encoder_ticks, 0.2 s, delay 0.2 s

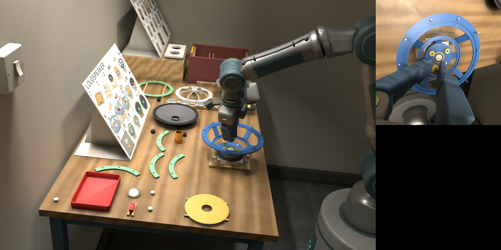R joints -12 15 106 -19 65 -159, 504 25 112, -1 -31 -95, 0 -95 31, 13. Torso joints 15. Base. Camera 185 1121 762, 35 -80 -49, -90 -44 8
1911,2214,3249,1829,2791,238,13,15,0,0,2048

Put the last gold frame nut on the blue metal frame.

1992,2204,3319,1802,2713,192,9,15,0,0,2048
